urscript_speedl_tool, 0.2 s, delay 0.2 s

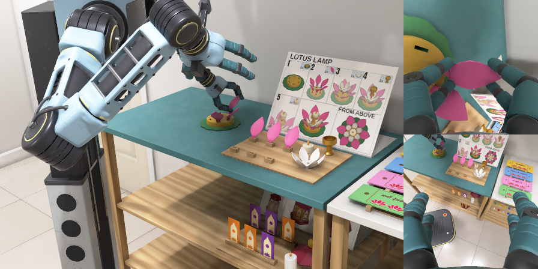R 21 280 1027, 33 57 75, 93 -5 -37, 112, tips 19 -66 131, 19 66 131, -19 66 131, -19 -66 131. L 87 659 1892, 65 72 23, 69 -69 23, 45, tips 19 31 131, 19 -31 131, -19 -31 131, -19 32 131. Base. Camera 739, -2 38 92, 100 6 0

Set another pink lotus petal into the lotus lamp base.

speedl(in_tool([0.000, 0.000, 0.000, 0.00, 0.00, 0.00]), a=5) # right
rq_move(0) # right
set_thumb([0.000, 0.000, 0.000]) # right
set_index([0.000, 0.000, 0.000]) # right
set_middle([0.000, 0.000, 0.000]) # right
set_ring([0.000, 0.000, 0.000]) # right
speedl(in_tool([0.000, -0.012, 0.015, 0.12, -0.04, -0.06]), a=5) # left
rq_move(186) # left
set_thumb([0.000, 0.000, 0.000]) # left
set_index([0.000, 0.000, 0.000]) # left
set_middle([0.000, 0.000, 0.000]) # left
set_ring([0.000, 0.000, 0.000]) # left
set_base([0.000, 0.000, 0.00])
